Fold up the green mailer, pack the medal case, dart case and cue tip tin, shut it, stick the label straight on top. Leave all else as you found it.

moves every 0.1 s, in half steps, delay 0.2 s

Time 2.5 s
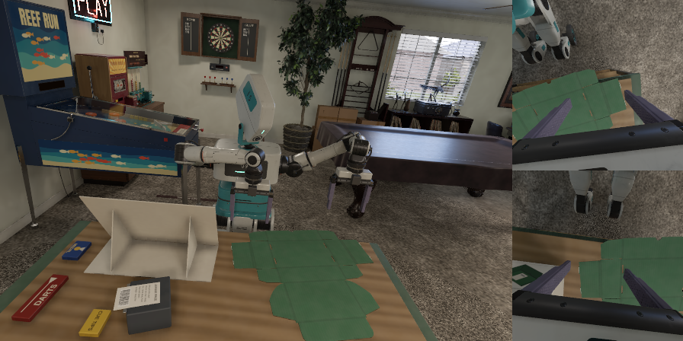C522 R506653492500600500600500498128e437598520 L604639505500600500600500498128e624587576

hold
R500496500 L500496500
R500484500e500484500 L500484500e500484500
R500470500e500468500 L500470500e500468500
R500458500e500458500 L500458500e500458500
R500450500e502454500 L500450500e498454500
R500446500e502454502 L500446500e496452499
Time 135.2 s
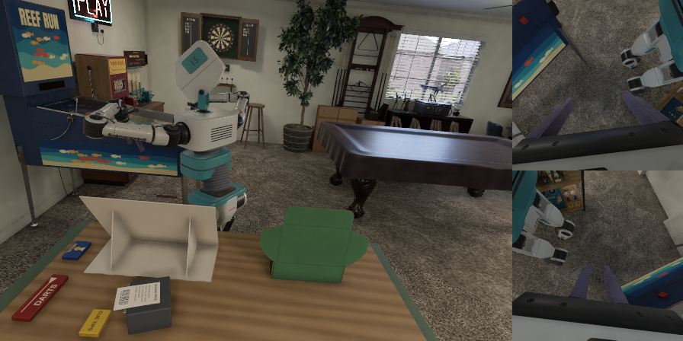C522 R394639718476593471414494551030e485573750 L339638640519593532578506437120e337585545

B513500526
R498500500 B516501532
B518501538
L500500498 B520501544
L500500498 B522501549
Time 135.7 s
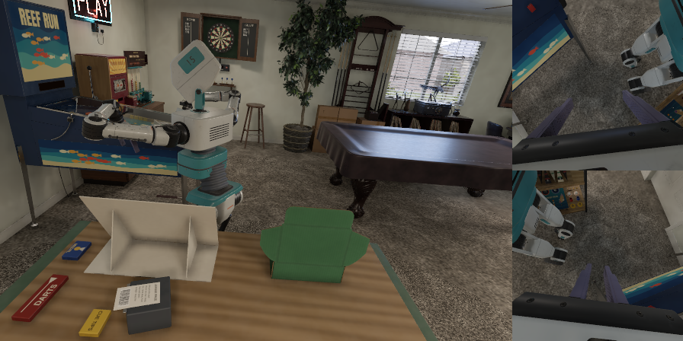C522 R379638716479593469410494542030e469573755 L332638633515593534583506445120e339585538

B525501554
R498500500 B527501559
B529502564
B531502568
R500500498 B533502571
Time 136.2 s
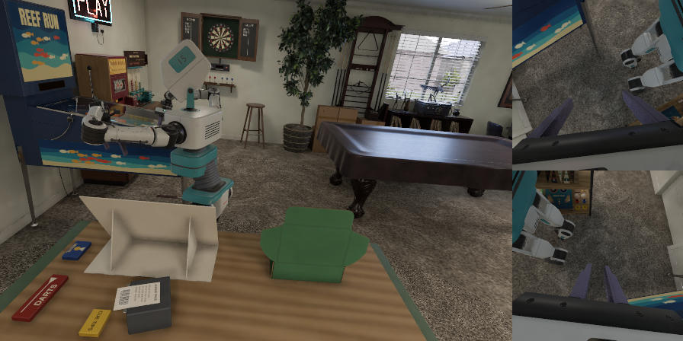C522 R350638706486593465403494523030e431573762 L321638615508593536593507463120e346585524

B534502574
L500500498 B535503577
R500500498 B536503580
B538503581
B538502582
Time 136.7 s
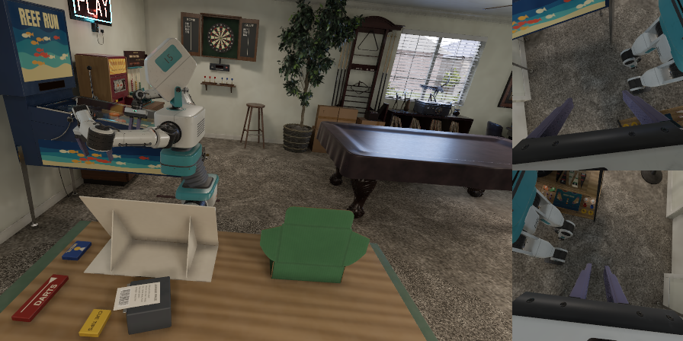C522 R310639679497593462401494491030e365572757 L311638584496593537600507494120e365585504

R498500500 B538503583
B538503584
B538503584
B538503583
B538503582
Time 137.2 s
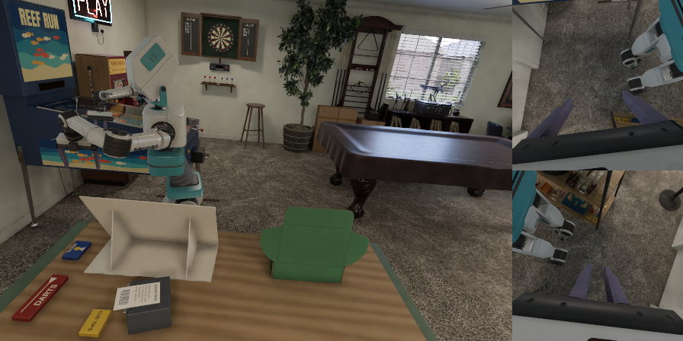C522 R282639645508593463407494463030e318572739 L310638554486593535597507522120e382585494

B537503580
B535502578
B534502575
B533502572
B532502568
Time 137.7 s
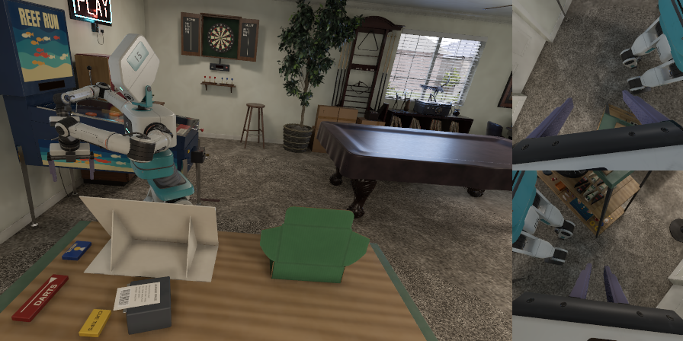C522 R264639601519593468423494437030e269572701 L319639523476593529586506551120e406585488

B530502564
B527502560
B525501555
L500500500 B523501550
R500500502 B520501544
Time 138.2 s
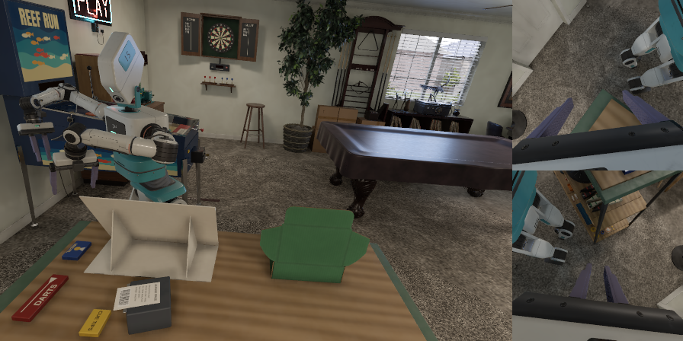C522 R260639563526593473441494420030e240572660 L332639501470593522571506571120e426585489

R500500502 B518501539
L500500502 B515500533
B512500527
B509500521
B507500514
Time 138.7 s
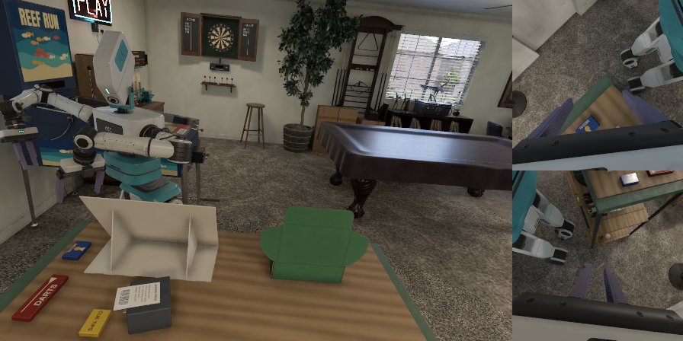C522 R262639540530593478454494412030e227573631 L343639490467593517559506581120e438585492

R500500502 L498500500 B504500508
hold
hold
hold
hold
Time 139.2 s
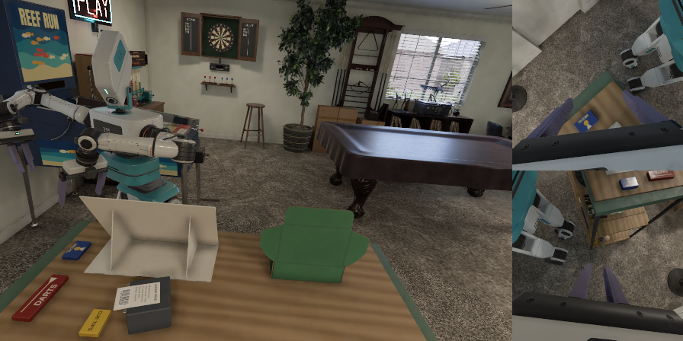C522 R263639535531593479457494410030e224573622 L346639487466593516556506583120e441585493

L500500500
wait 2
L508522473501484480500
L515542448499468462500
L516550438496464455500
L516548438494462455500
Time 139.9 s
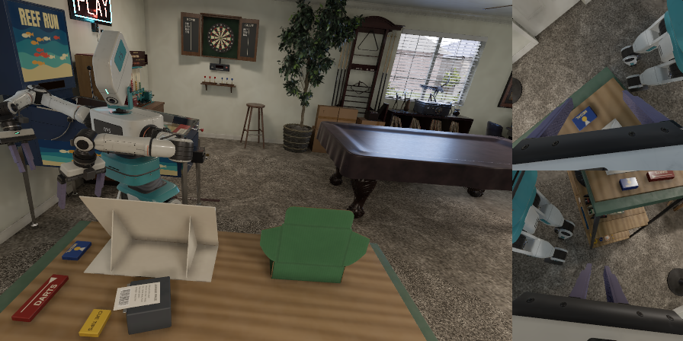C522 R264638535531593479457493410030e224573622 L347642483474596514549501587120e439584492

L518546438490462454500
L518546438488462456500
L516546438483462457500
L516542442481466461500e413498488
L511524465487478476500e444498495
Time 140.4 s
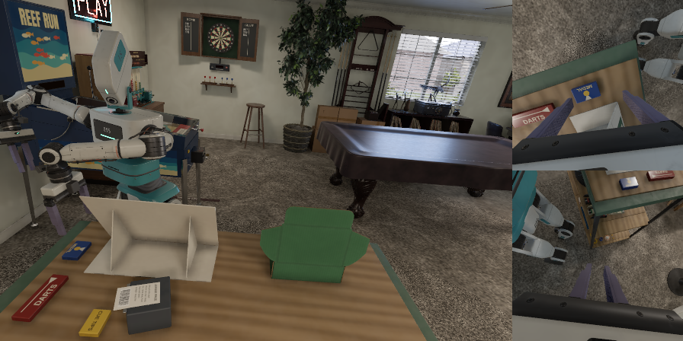C522 R263639535531593479457494410030e224573622 L351655466513599504513494599120e417581485

L504506488e482498500
L502500498
hold
hold
hold
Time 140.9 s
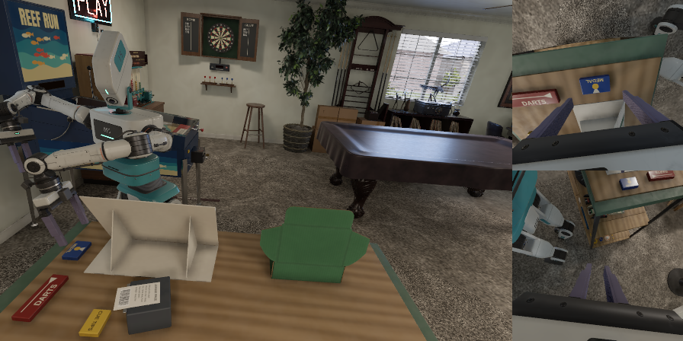C522 R263639535531593479457494410030e224573622 L353659460527596500500500600120e405580483

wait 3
L502528498500502500500
L504556497500504500500
L504560497
L500550498
L500546500
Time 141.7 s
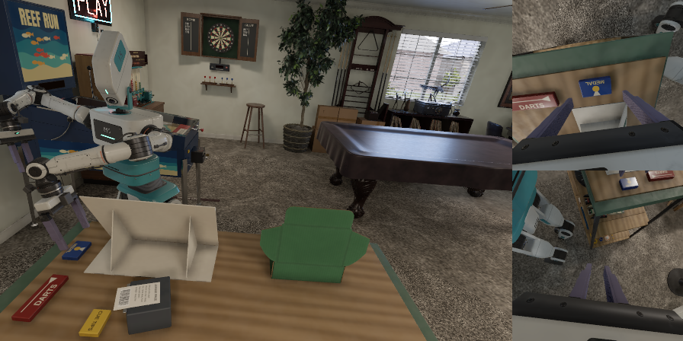C522 R263639535531593479457494410030e224573622 L354667460528596500502500600120e405585482

L500542500
L500526500
hold
hold
hold
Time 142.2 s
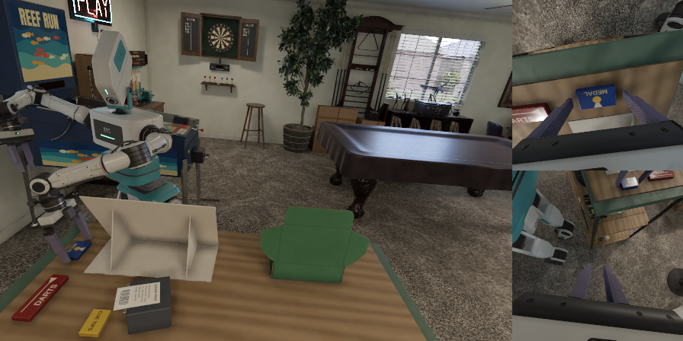C522 R263639535531593479457494410030e224573622 L354677460527596500501500600120e404589482

R455506522500516500540 L500500500500500500460
R407510544502532500540 L500500500500500500460
R390512556502538500540 L498498502500500500460
R390512554502538500540
R392512552502538500540 L500502500500500500460
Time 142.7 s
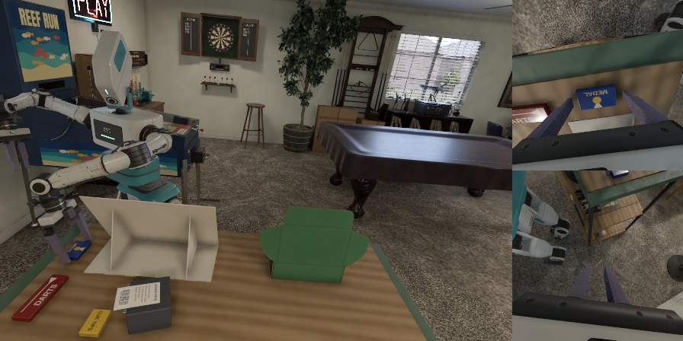C522 R251640541527593474444494418042e223578631 L354677460527596499501500600120e404589482

R392514552502540500534 L500500500500500500460
R390514552500540500500 L500500500500500498490
R390512554500538500500 L502498500500500500490
R390512554498538500500 L500484500500500500490
R390512554498538498500 L500464502
